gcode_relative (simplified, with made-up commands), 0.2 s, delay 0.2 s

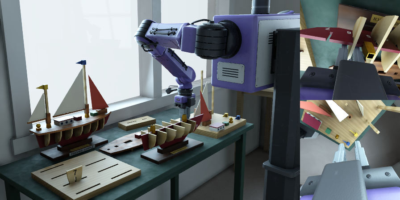R 523 -369 281, 0 0 -100, 81 -58 0, 24. L 422 -17 117, 0 0 -100, -6 100 0, 15. Base. Camera -640 1109 598, 74 -63 -24, -66 -75 -2

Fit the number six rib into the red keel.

T2 G91 G1 X0.2 Y1.3 Z29.1 A0.1 B0.1 C0.1 S29.6
